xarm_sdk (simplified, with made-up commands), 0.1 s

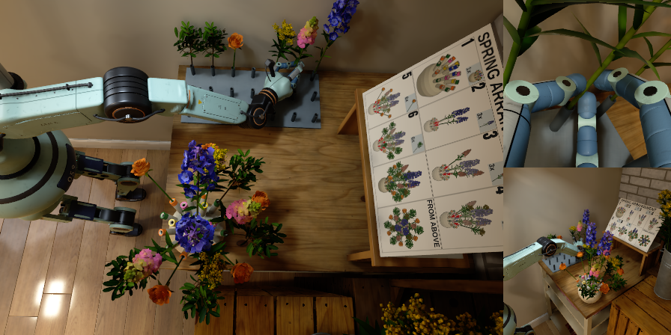R 763 320 85, 58 81 -12, 81 -58 -3, 10, tips 0 -9 145, 12 7 148, -13 8 147. Base. Camera 589 -324 955, 4 32 -95, 100 1 4
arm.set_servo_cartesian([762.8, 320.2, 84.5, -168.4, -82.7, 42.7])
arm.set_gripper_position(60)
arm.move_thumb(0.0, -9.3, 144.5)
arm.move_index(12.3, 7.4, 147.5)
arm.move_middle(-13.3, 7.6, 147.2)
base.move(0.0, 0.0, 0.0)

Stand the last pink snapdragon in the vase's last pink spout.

arm.set_servo_cartesian([763.3, 320.1, 84.2, -168.4, -82.7, 42.7])
arm.set_gripper_position(0)
arm.move_thumb(0.0, -2.1, 140.8)
arm.move_index(9.2, 1.9, 145.2)
arm.move_middle(-12.3, 3.5, 145.6)
base.move(0.0, -0.1, 0.0)
